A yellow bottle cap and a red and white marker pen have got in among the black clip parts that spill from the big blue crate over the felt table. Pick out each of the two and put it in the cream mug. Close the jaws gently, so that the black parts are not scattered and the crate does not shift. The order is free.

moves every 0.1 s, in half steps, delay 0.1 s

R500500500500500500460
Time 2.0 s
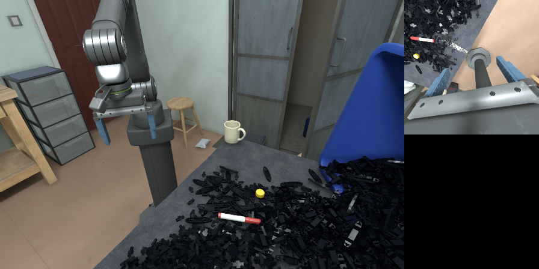C531 R446578370500600500401500483110

R510506501500500500460
R524514505500500500460
R546528508
R565540512
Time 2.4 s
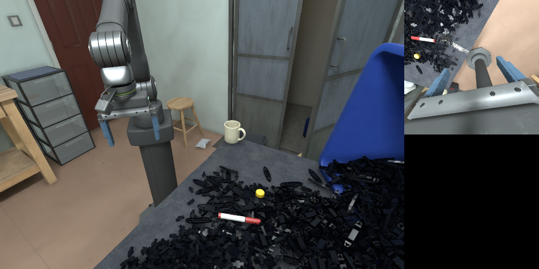C531 R451581371500600500401500483091

R583552515500500500460
R591554517500500500471
R595558516
R591556517
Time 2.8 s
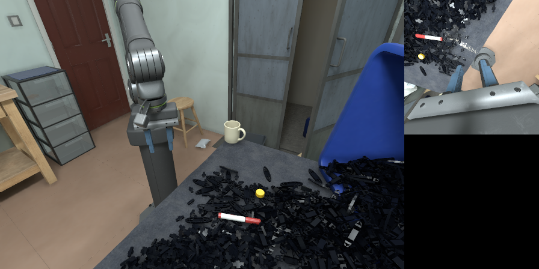C531 R467590374499600500401499483042

R593558516
R593556516
R593556516
R595556518
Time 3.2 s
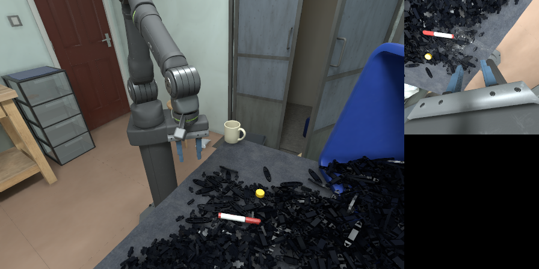C531 R489604377499600500401499483042

R593558516
R593558518
R592558515
R589558517
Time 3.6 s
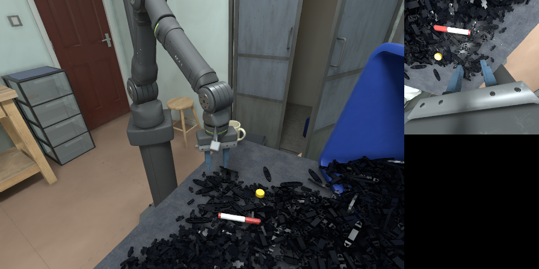C531 R508616381499600500401499483042

R590562515
R589564517
R587568516
R581568514
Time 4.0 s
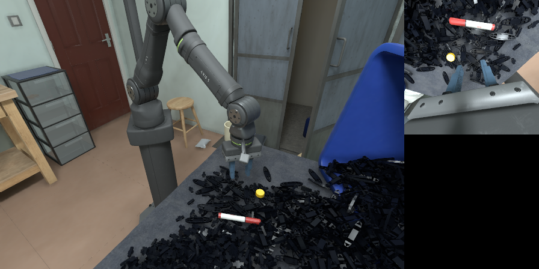C531 R527629383499600500401499483042

R578572513
R567572512
R553564510
R536548507
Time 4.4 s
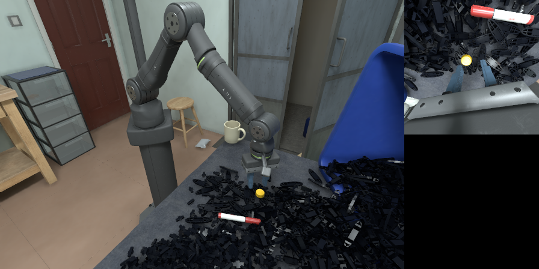C531 R541644386499600500401499483042

R520528502
R508512500
hold
R500500500
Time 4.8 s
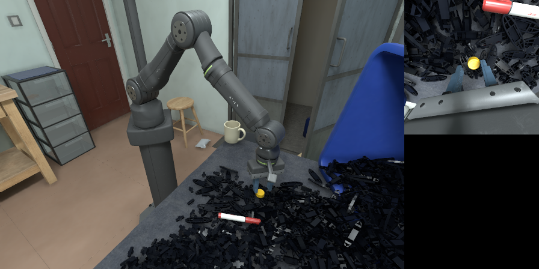C531 R544648386499600500401499483042

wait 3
R498502501
R495506503
R495510503
R495510503
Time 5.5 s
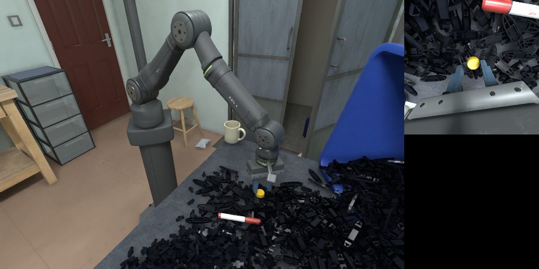C531 R543648386500600500401500483042

R495510503
R498510501
R500512500
R500512500
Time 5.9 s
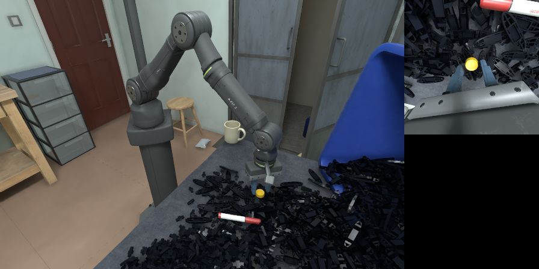C531 R542651387500600500401500483042

R500510500
R500510500
R500510500
hold
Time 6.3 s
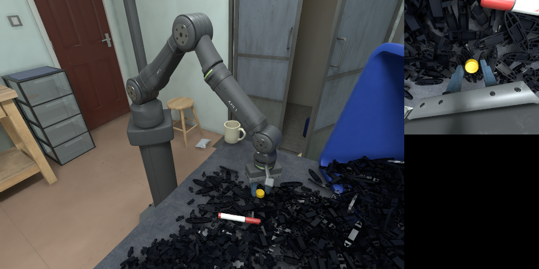C531 R542653387500600500401500483042

hold
R500500500501500498497
hold
R500500500500500500500
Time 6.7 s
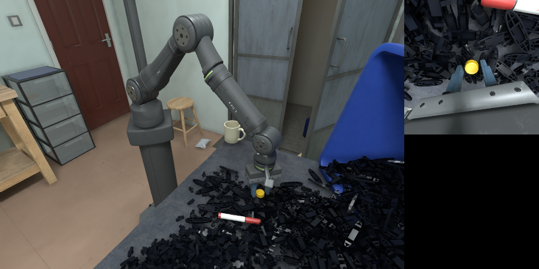C531 R542653387500600500401500483042

hold
R500500500500500500497
hold
R500500500500500500497
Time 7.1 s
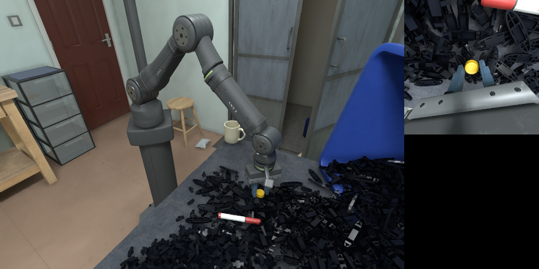C531 R542653387500600500401500483036

hold
R500500500500500500497
hold
R500500500500500500497
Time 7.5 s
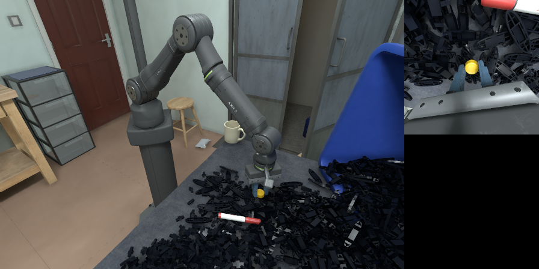C531 R542653387500600500401500483031

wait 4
R500482500
R499460502
R498432506
R498412514
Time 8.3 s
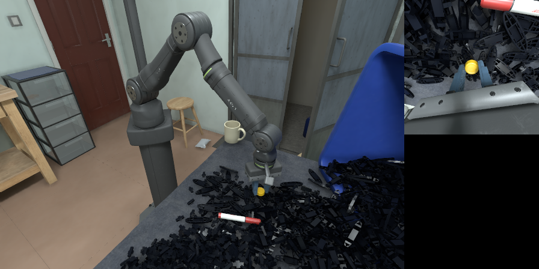C531 R542648387500600500401500483031

R495408538
R491416564
R487438590
R485456604
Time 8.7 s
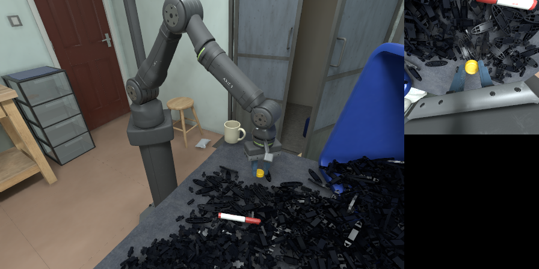C531 R541630397500600500401500483031

R483476610
R483488610
R483498612
R483500618
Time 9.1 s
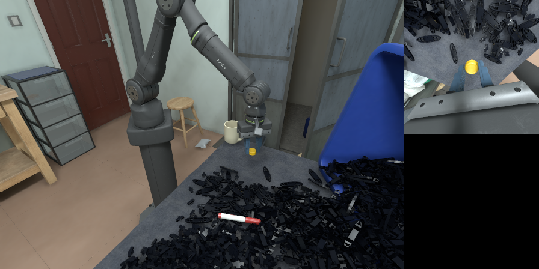C531 R538625420500600500401500483031

R482502616
R484500616
R482502614
R484502614
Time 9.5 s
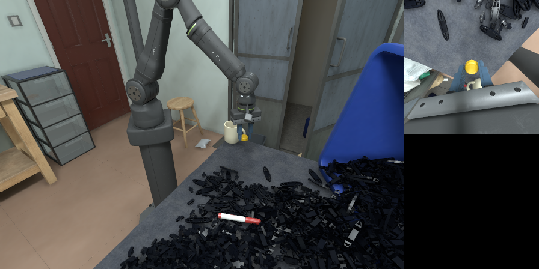C531 R535626444500600499401500483031

R482502616
R485500612
R483500610
R486500600
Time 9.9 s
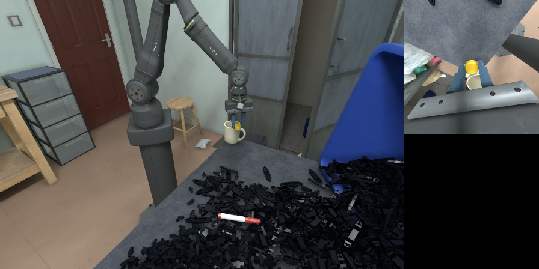C531 R531626468500600499401500483031

R489502578
R491502556
R496500528
hold
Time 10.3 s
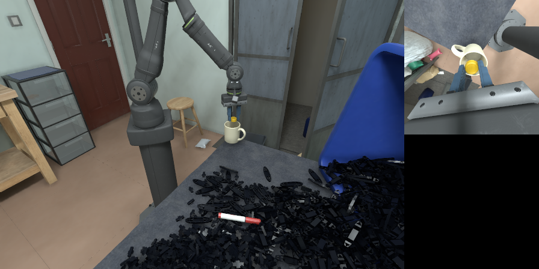C531 R530626482500600500401500483031

hold
hold
hold
R499514502
R498532506
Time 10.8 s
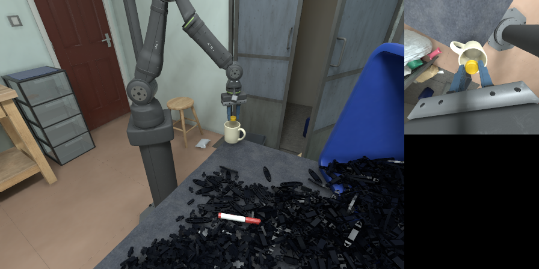C531 R529626483500600500401500483031

R496548505
R496556505
R497560503
R499558502
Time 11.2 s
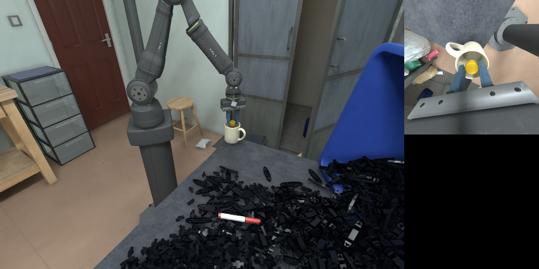C531 R529637484500600500402500483031

R501556498
R502556499
R500548500
R500538500500500500504
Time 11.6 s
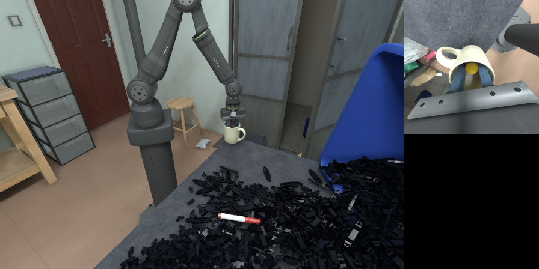C531 R529647484500600500401500483031

R500520500
hold
hold
R500500500
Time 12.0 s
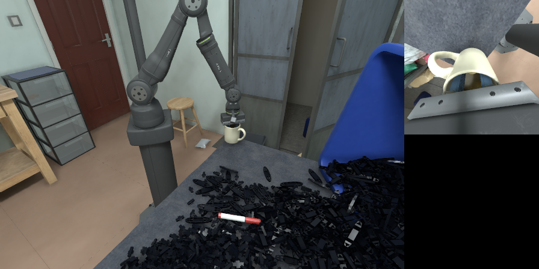C531 R529652484500600500401500483033

hold
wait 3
R500484500
R500464500
R500440500
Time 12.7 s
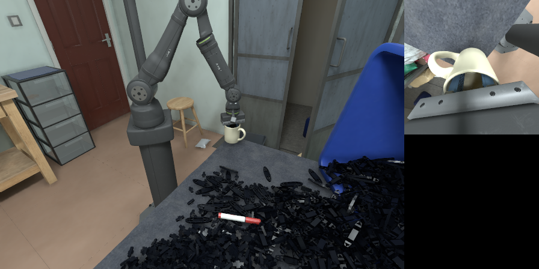C531 R529650484500600500401500483035

R500426500
R500418500
R498420493500498500497
R495426463498490499500
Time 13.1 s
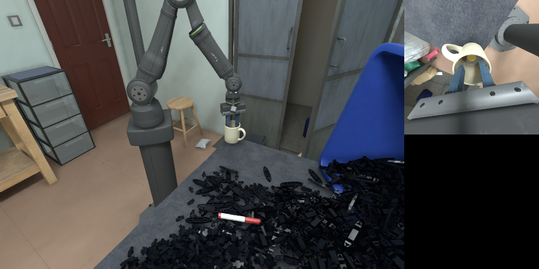C531 R529635484500600500402500483035

R489438432496480499500
R486462408492472498500
R484484395490468497500
R484500388492468498500
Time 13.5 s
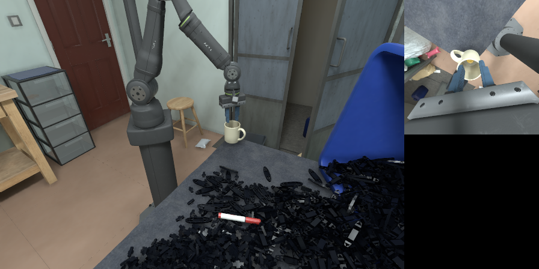C531 R527624472502600498404501471035

R484504387492468498500
R484506388490468497500
R484504388490466497500
R483504390493466496500
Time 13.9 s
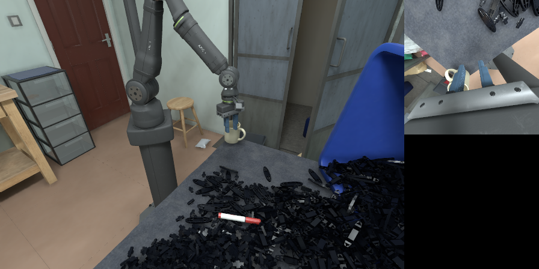C531 R522624446505600493415501447032

R485506391493468496500
R486506389491468495500
R486506389494468494500
R485504391494468494500
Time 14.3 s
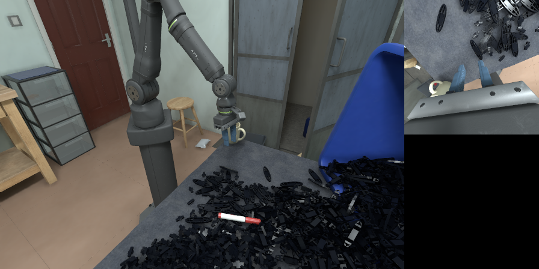C531 R519625424511599490430500428032

R486506389494466494500
R486510393494468494500
R484516393495468494500
R485524397495470494500
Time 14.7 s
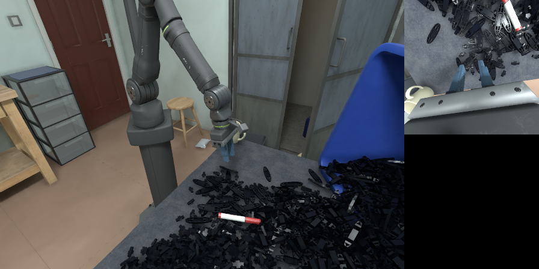C531 R515627401518598490449500414032

R485534397495472494500
R486544402495476494500
R487550406497478495500
R489556413497480495500
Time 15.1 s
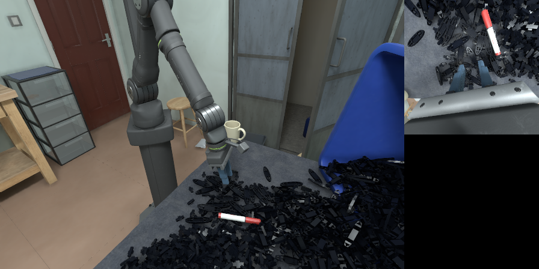C531 R513633383523597492464500407032

R490556424497482495500
R492546443499486498500
R495530463499492498500
R498516480
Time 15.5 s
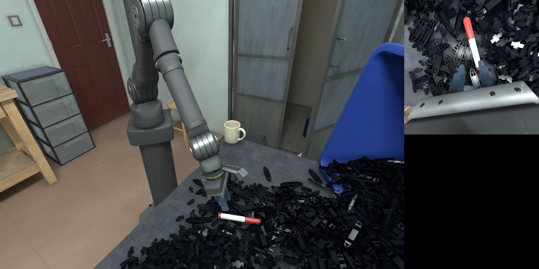C531 R510645366526596494478500403032

R498506491
hold
hold
hold
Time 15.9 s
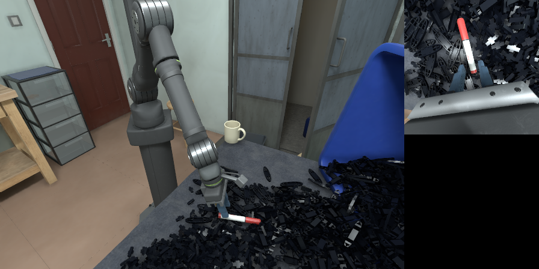C531 R510646364527596494478500402032

R502502501
R502506501
R504510501
R504512501
R502512499
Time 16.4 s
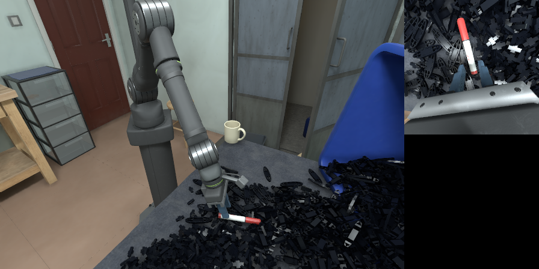C531 R510648364527596494478500402032

R502512499
R502510501
R502510501
R500510500
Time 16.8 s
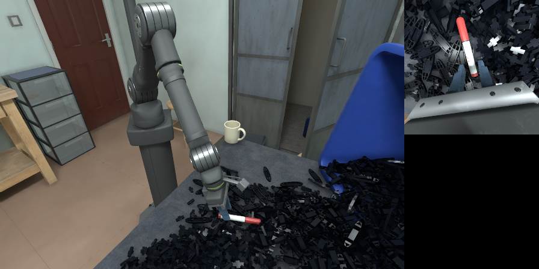C531 R511650364527596494478500402032

R502512499
R502512501
R502512501
R500510500
